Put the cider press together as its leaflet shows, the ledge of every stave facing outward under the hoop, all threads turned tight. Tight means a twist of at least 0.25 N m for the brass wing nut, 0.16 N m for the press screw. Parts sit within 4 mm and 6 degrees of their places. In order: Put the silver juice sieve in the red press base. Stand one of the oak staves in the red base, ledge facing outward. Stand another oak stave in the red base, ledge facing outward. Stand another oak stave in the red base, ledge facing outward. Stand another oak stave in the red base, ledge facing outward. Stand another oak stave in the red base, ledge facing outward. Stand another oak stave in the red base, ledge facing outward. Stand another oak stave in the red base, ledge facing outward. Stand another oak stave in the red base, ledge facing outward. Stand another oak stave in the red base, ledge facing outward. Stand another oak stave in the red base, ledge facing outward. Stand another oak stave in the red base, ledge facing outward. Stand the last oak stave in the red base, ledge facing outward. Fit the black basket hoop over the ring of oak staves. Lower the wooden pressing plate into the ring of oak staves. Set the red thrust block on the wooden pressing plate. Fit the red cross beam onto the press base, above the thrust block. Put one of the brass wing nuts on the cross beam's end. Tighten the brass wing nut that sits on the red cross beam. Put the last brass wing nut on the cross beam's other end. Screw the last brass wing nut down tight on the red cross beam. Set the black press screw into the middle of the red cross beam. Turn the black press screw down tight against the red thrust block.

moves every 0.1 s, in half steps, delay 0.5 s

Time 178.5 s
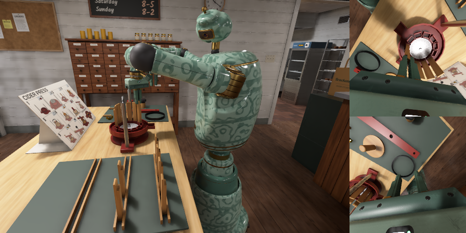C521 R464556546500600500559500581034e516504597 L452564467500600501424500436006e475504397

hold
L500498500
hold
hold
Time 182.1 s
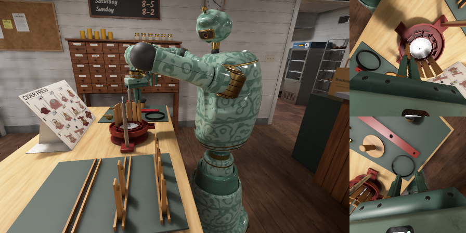C521 R464556546500600500559500581034e516504597 L452563467500600501424501436006e475504397

L500516500
L500500500
hold
hold
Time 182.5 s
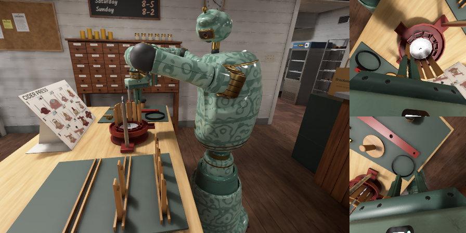C521 R464556546500600500559500581034e516504597 L452564467500600501424501436006e475504397

hold
hold
hold
hold
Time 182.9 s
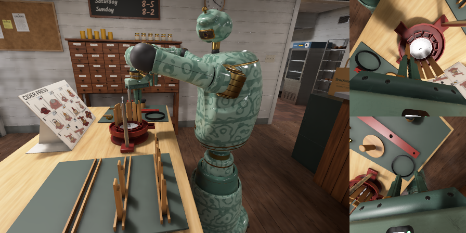C521 R464556546500600500559500581034e516504597 L452564467500600502424501436006e475504397

L501500497
hold
L503502498
L503502498497500499500
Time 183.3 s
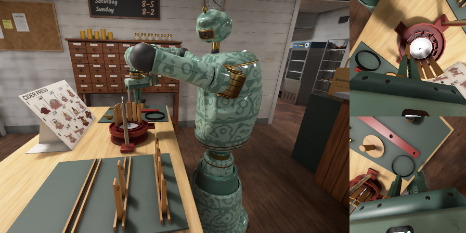C521 R464556546500600500559500581034e516504597 L452564467500600502424501436006e475504397

hold
L502502496
hold
L504502495
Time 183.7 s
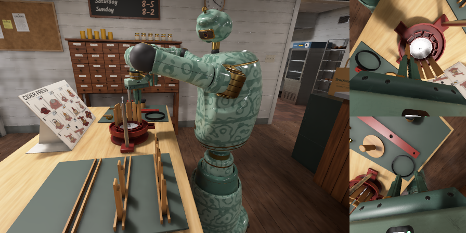C521 R464556546500600500559500581034e516504597 L452564467500600502423501436006e475504397

hold
hold
hold
L504504495
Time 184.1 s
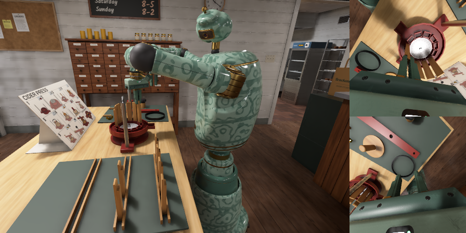C521 R464556546500600500559500581034e516504597 L452564467500600502423501436006e475504397

L504502495
hold
hold
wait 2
L500498496
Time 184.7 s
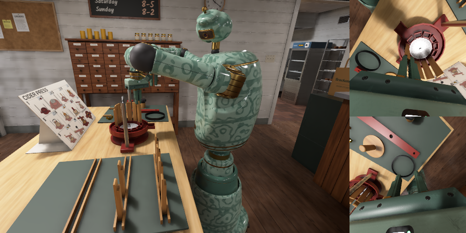C521 R464556546500600500559500581034e516504597 L452564466500600502424501436006e475504396

L495496492
L488496489
L484496486
L491498489
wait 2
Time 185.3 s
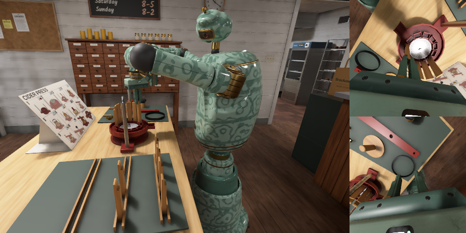C521 R464556546500600500559500581034e516504597 L452564465501600501424501435006e475504396

hold
hold
hold
L501500502
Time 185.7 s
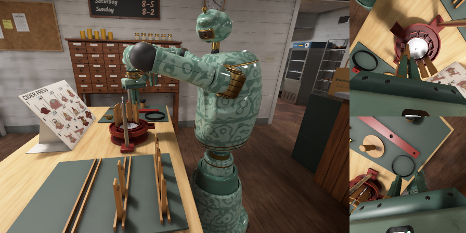C521 R464556546500600500559500581034e516504597 L449563463501600501424501436006e475504395

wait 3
L506498506
L510498512
L512498516
L511498514
L507498507
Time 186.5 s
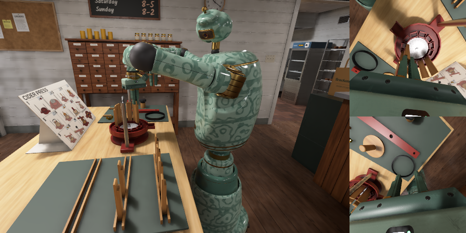C521 R464556546500600500559500581034e516504597 L449563464500600501424501436006e475504395

hold
hold
L502500499
hold
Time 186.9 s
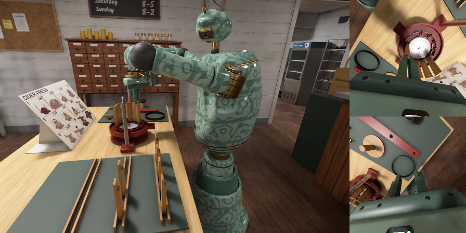C521 R464556546500600500559500581034e516504597 L452563467500600501424501436006e475504398

L501502497
L501506497
L502508499
L503508501
L502510499
L502510499
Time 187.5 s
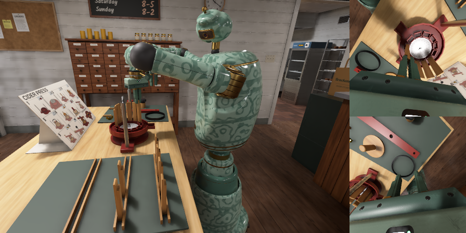C521 R464556546500600500559500581034e516504597 L452563467500600501424501436006e475504397

L502510499
L502508499
L500508500
hold
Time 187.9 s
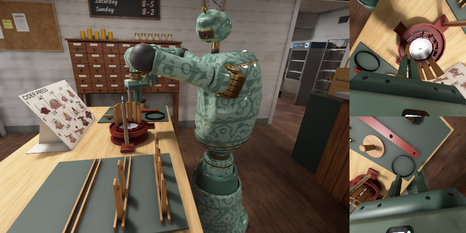C521 R464556546500600500559500581034e516504597 L452566467500600501423501436006e475505397

hold
hold
L502500499500500500516
hold
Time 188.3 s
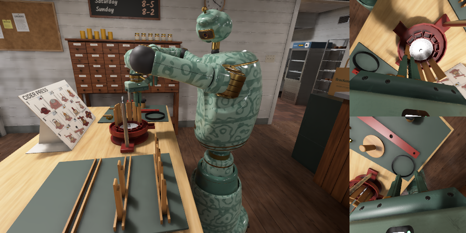C521 R464556546500600500559500581034e516504597 L452568467500600501424501436006e474506397

hold
hold
L502480499
L502450499
